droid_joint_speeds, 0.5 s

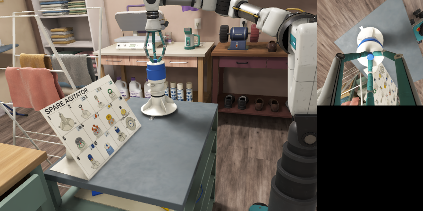R joints 116 47 -105 64 -77 96 81, 650 -335 284, 1 1 -100, -42 91 0, 17, tips 0 -13 199, 13 8 199, -13 9 199. Torso joints 289. Base. Camera 214 843 586, 32 -86 -41, -95 -32 -7

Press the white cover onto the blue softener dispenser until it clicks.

[-0.04, 0.00, 0.00, -0.01, -0.01, -0.04, -0.01, 0.99, 0.000, 0.007, -0.003, -0.008, -0.004, -0.004, 0.007, -0.005, -0.004, -0.001, 0.000, 0.000, 0.000]
